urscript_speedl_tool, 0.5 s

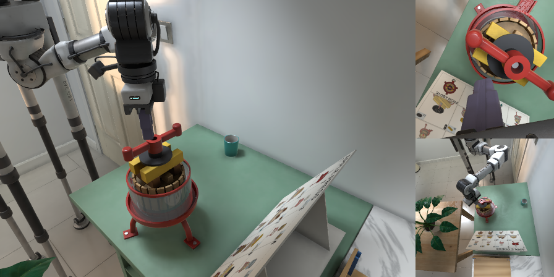R -133 309 492, -1 100 0, -3 0 100, 0. Base. Camera 646, -1 55 83, 100 2 0

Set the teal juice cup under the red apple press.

speedl(in_tool([-0.148, 0.098, 0.068, 0.09, 0.33, -0.94]), a=5)
rq_move(211)
set_base([0.000, 0.000, 0.000])
